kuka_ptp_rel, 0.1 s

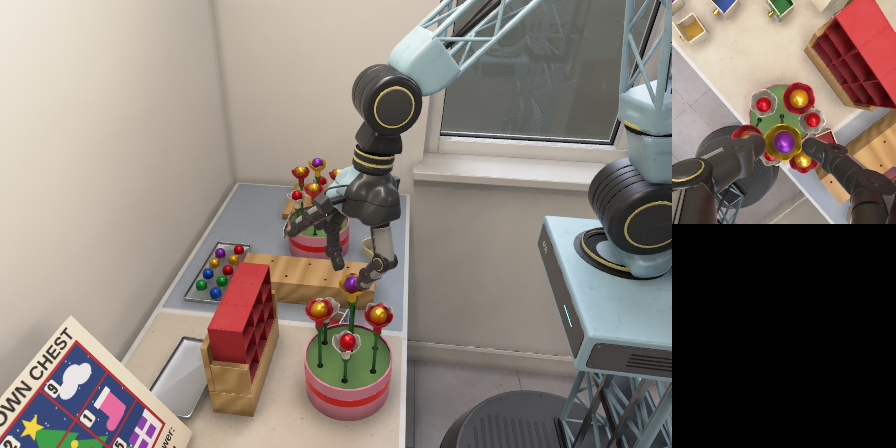R joints -2 7 19 125 1 39 60, 545 192 291, 13 11 -98, 76 -65 3, 38, tips 0 -31 176, 30 124 157, 0 30 178, -30 124 158. Torso joints 485. Base. Camera 473 820 786, 13 -83 -54, -99 -16 0

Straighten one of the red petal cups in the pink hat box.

PTP_REL {A1 -1.29, A2 -0.87, A3 -0.28, A4 -0.66, A5 -1.65, A6 2.40, A7 6.95}
GRIP(53.5)
SET_thumb({thumb_x 0.0, thumb_y -1.3, thumb_z 0.0})
